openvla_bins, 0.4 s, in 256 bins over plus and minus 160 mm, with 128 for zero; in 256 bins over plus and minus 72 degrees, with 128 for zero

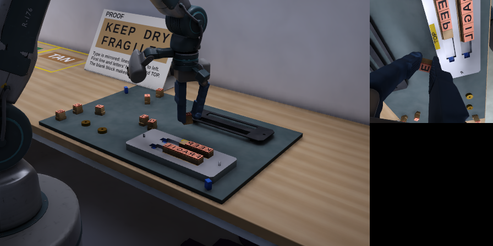R -1 -16 1093, -2 91 41, -95 12 -30, 20. Base. Camera 523, 1 -91 -41

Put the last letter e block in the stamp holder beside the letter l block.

115 134 114 126 200 161 1 128 128 128
